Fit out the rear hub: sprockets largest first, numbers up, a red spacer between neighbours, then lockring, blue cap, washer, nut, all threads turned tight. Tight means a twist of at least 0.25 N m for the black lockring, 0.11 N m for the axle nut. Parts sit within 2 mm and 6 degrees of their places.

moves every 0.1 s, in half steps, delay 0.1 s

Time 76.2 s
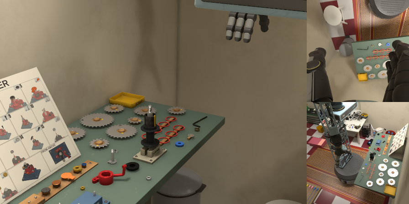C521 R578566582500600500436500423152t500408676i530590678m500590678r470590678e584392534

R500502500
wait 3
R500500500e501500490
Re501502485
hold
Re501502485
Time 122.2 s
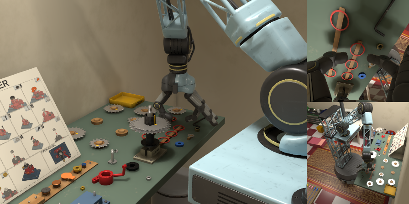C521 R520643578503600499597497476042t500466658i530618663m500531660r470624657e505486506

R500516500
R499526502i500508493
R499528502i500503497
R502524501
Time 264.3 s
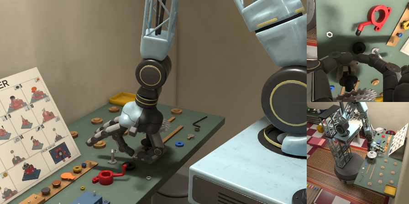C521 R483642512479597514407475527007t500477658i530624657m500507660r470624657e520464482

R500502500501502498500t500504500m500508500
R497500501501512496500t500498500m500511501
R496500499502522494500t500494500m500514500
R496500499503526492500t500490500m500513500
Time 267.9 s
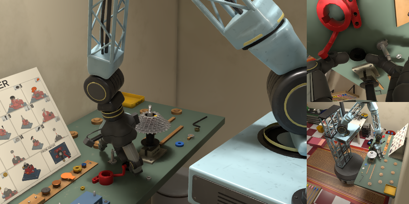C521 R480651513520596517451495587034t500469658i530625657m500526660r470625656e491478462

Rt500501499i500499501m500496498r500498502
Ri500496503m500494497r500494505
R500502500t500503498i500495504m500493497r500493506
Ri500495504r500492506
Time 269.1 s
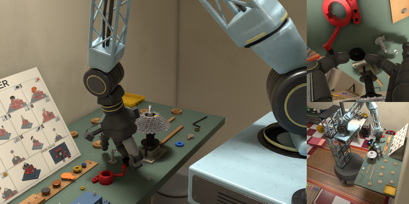C521 R480645513520596517451495587033t500469658i530608670m500525660r470606670e495474460

R500494500i500493504r500494503
Ri500493504r500494503
Ri500494503r500495503
R500498500
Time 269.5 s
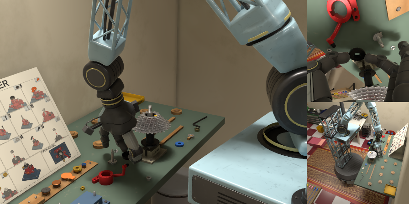C521 R480642513520596517451495587032t500470658i530600674m500525661r470599674e498472459

R500488500
R500474500500498500500i500497501r500498501
R503458499500482500500
R502446501500464500500
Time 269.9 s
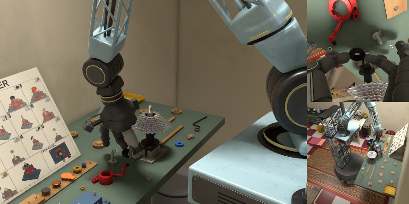C521 R480639513520596517450495587032t500470658i530596676m500525661r470596676e500470458

R504442501500446500500
R507442505500434500500
R509442510501430498500
R512444513501428498500
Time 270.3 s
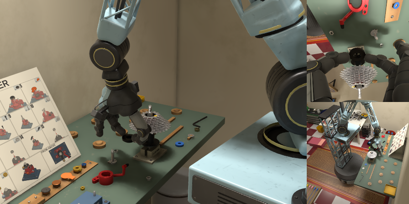C521 R481626514512597523422495562032t500470658i530594676m500525661r470595677e515460456

R515446516500430500500
R519450519500432500500
R518458521500440500500
R516466521501448498500
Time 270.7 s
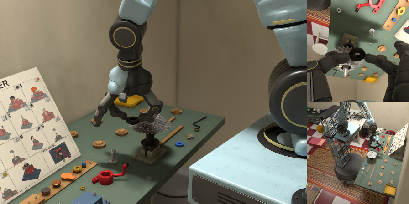C521 R484614517499596526401495514032t500470658i530594676m500525661r470595677e535452458

R516470521501452498500
R517474519500456500500
R517478519500460500500
R514480520500462500500
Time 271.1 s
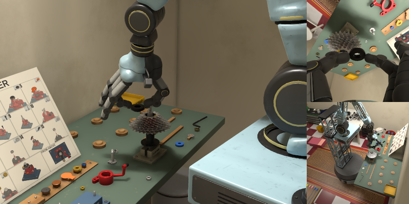C521 R487607521490596524403495477032t500470658i530594676m500525661r470595677e548449459

R514480520500462500500
R516484521500462500500
R518488521501464498500
R517492523501466498500
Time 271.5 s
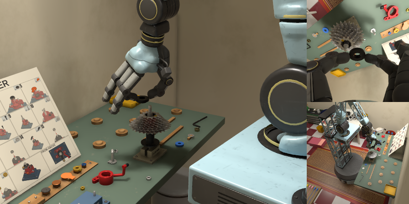C521 R490602525483596520413495451032t500470658i530594676m500525661r470595677e556447459

R515494522500464500500
R515506518500462500500
R514522515500462500500
R512530515500460500500
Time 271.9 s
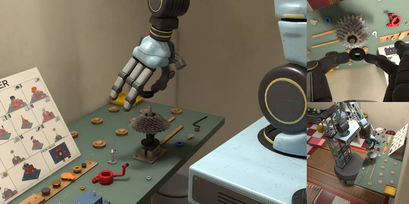C521 R493601530478596515429495429032t500470658i530594676m500525661r470595677e558447462

R510534514500458500500
R507540509501454498500
R504546506501456498500
R501536503500472500500
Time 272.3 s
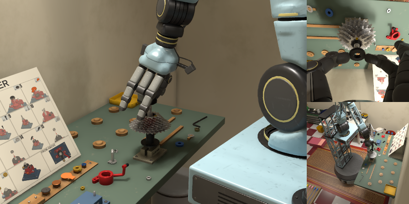C521 R495608532475597508455496411032t500470658i530594676m500525661r470595677e556450471

R500522500
hold
R500504500
hold
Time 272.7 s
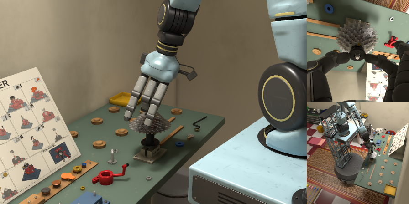C521 R495613532474597505466496406032t500470658i530594676m500525661r470595677e555451478

hold
hold
R500504500
R500508500
R498510499
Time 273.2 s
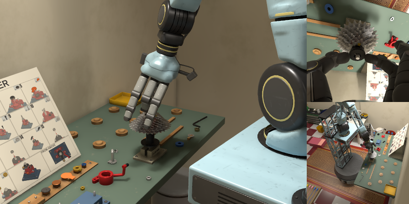C521 R495614532474597505466496406032t500470658i530594676m500525661r470595677e555451478

R500508500
R500508500
R500510500
R500510500
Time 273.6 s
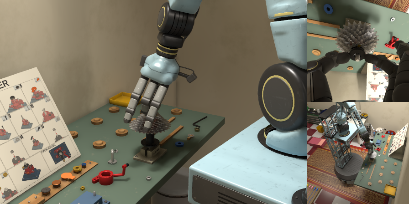C521 R495615532474597505466496406032t500470658i530594676m500525661r470595677e554452480

R500508500
hold
hold
R500504500499516497500t500509497i500501500m500485493r500501499
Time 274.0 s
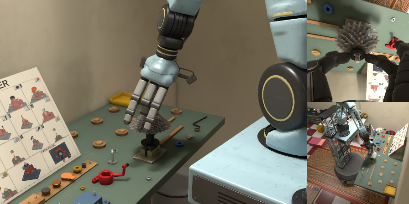C521 R495616532474597505466496406032t500470658i530594676m500526661r470595677e554452481

R500504500498534493500t500513494i500502499m500479489e485498482
R498504499497540490500i500501500m500478488
R498504499497540490500e482500485
R498502499494542492500i500499500r500499500
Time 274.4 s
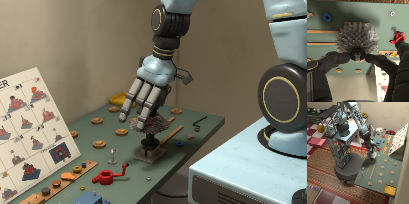C521 R495616532481598508445496416032t500470658i530596676m500526661r470596676e550452478

R498502499494546492500
R498502499494546492500
R497502501493552491500
R499502502489564490500
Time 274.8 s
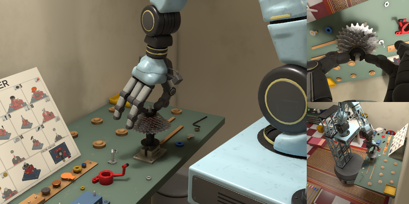C521 R495616532490599509421498439032t500470659i530595676m500525661r470594676e545453475

R499502502486572491500
R499502502486576493500
R499502502489576496500
R500502500494578498500
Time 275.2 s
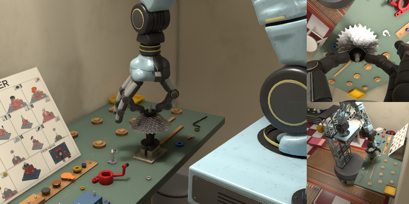C521 R495616533499600501401499489032t500470659i530595676m500525660r470594676e538455475

R500502500500578500500
R500502500500576500500
R500502500500576500500
R500502500500578500500
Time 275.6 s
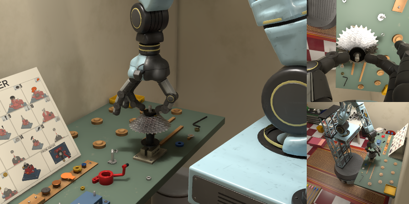C521 R495616533500600500411500545032t500470659i530595676m500525660r470594676e534456473

R501502498500578500500
R501502498500578500500
R501502498500578500500
R501502498500578500500
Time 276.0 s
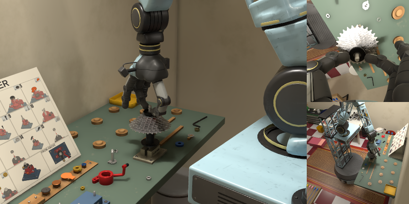C521 R495616533500600500451500587032t500470659i530595676m500525660r470594676e530456471

R501502498500576500500e478504477
R501502498500576500500
R499502497500578500500
R498502499500578500500
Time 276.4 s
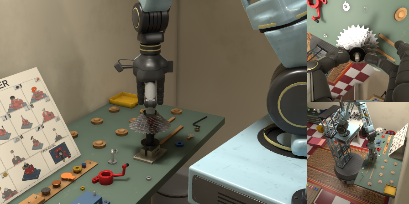C521 R496616533500600500507500600032t500470659i530595676m500525660r470594676e526457467

R498502499500576500500
R498502499500576500500
R498502499500578500500
R498502499500578500500
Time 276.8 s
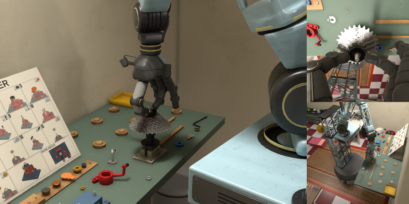C521 R496616533500600500561500579032t500470659i530595676m500525660r470594676e521458463

R498504499500578500500
R498504499500578500500e468512472
R498504499500578500500
R498504499500576500500
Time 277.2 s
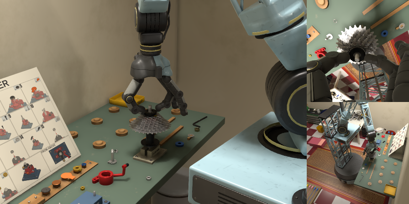C521 R496616532500600500595500532032t500470659i530595676m500525660r470594676e515461458

R500504500500574500500
R500504500501574498500t500514493m500479490
R500504500501574498500e450528463
R500504500500574500500
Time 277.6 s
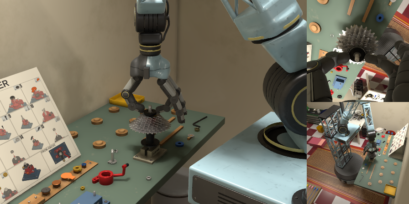C521 R495616532500600500597500476032t500470659i530595676m500525660r470594676e508464452

R500504500500576500500
R500504500500576500500e455534467
R500504500501576498500
R502504501501578498500
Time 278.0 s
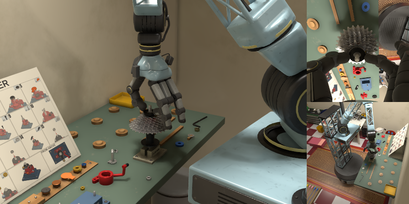C521 R495616532500600500569500428032t500470659i530595676m500525660r470594676e497471445

R502506501500578500500t500509496m500487495
R502506501500578500500t500501499m500497499
R502504501500566500500t500499500m500501500
R502504501501536498500
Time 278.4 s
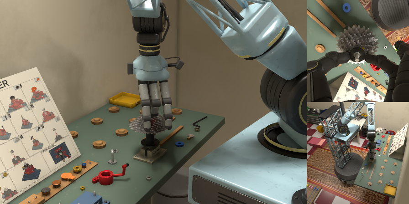C521 R495616532500600500518500402032t500469659i530595676m500525660r470594676e488479439

Rt500499500m500502500
R503504499t500498500m500502500
Rt500495500i500502499m500505500r500502499
Rt500494500i500514493m500505500r500514493
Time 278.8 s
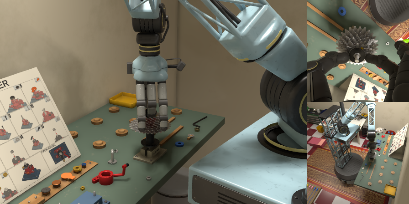C521 R495616532500600500508500400036t500468659i530595676m500527660r470594676e485482437

Rt500497500i500517491r500520489
Rt500500499i500516490r500517490
R500502500499488502500i500515489r500514490
R500502500499458502500i500512491r500511492
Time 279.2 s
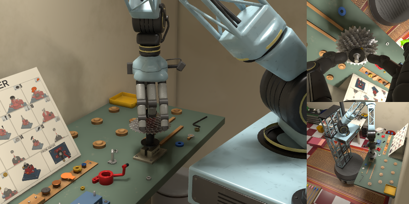C521 R495616532500600500510500400043t500465658i530612666m500531660r470613666e486481437

R502500501500432500500t500501500r500509493
R502500501500422500500i500505496
R501502503500422500500r500502498
R501502503500424500500i500502498
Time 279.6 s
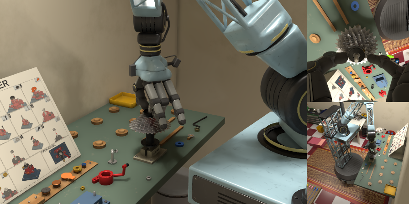C521 R495616532500600500556500417043t500466658i530623658m500531660r470623658e493475442

R502502501500424500500r500501499
R500502500500422500500i500501499
R499502502500422500500e538474524
R499502502500424500500
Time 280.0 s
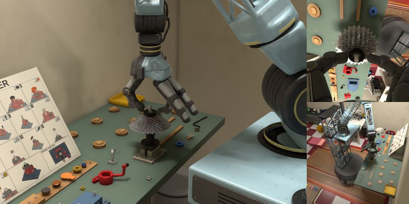C521 R496616532500600500592500462042t500466658i530624657m500531660r470624657e502468449

R500502500499424502500
R502500501499424502500
R501500503500424500500
R499502502500424500500
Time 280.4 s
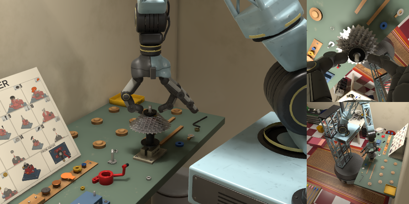C521 R496616533500600500598500519042t500466658i530624657m500531660r470624657e510463455

R499502502500422500500
R499502502500422500500
R498502499499424502500
R498502499499424502500e528490516
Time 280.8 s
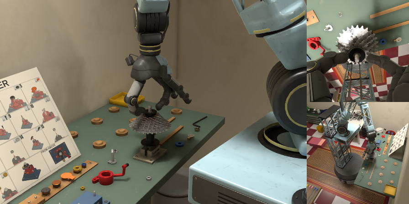C521 R495616533500600500571500570042t500466658i530624657m500531660r470624657e517460460

R502500501500424500500
R499500502500424500500
R499502502500424500500
R499502502500422500500
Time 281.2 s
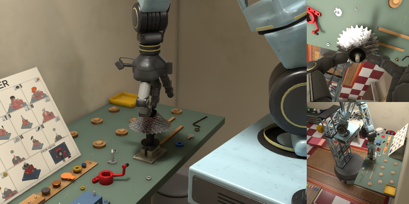C521 R495616533500600500521500598042t500466658i530624657m500532660r470624657e522458464

R498502499500422500500
R498502499499424502500
R500502500499424502500
R502502501500424500500
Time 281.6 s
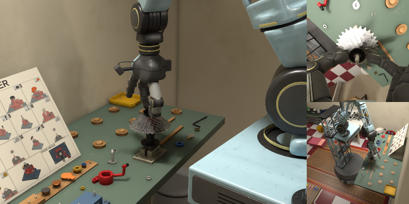C521 R495616533500600500464500593042t500466658i530624657m500532660r470624657e527457468

R500502500500424500500
R498502499500422500500
R500502500500422500500
R501502498500424500500
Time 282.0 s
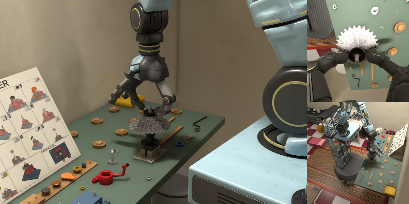C521 R495616533500600500418500557042t500466658i530624657m500532660r470624657e532456472

R500502500500424500500
R500502500500424500500
R500500500500424500500
R501502498500422500500e513496507
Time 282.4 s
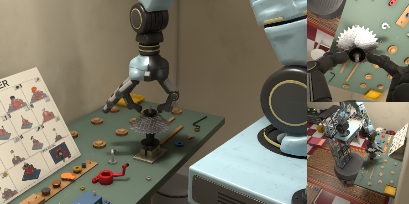C521 R495616533500600500400500503042t500466658i530624657m500531660r470624657e535455475

R501502498500422500500
R500502500500424500500
R500502500500424500500
R502502501500424500500
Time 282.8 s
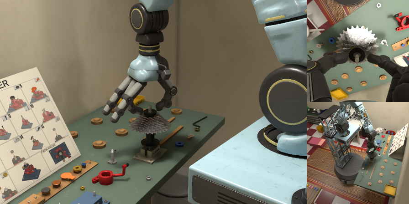C521 R495616532500600500415500447042t500466658i530624657m500531660r470624657e538455477

R500502500500424500500t500504500m500497500
R500502500500422500500t500506500m500495500
R502502501500434500500m500495500
R502502501500466500500t500504500m500495500
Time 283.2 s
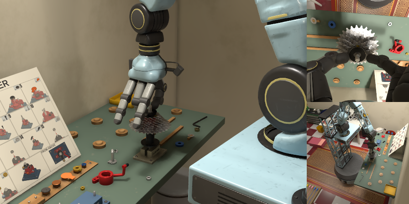C521 R495616532500600500458500409036t500469658i530624657m500528660r470624657e542455480

Rt500498500m500495500
R498504499500500500500t500499500m500497499
Rt500505497i500497503m500490495r500496504
R500504500500512500500t500510496i500494505m500484492r500493506
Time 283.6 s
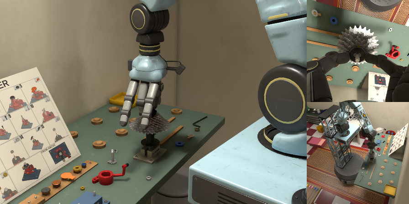C521 R495616532500600500466500406033t500469658i530624657m500525660r470624657e543455481

R499502502500542500500t500512495i500493506m500480490r500493506
R499502502500566500500i500492506r500492506
R499502502500574500500t500514494i500492506m500479489r500492506
R499502502500576500500i500492506r500492506
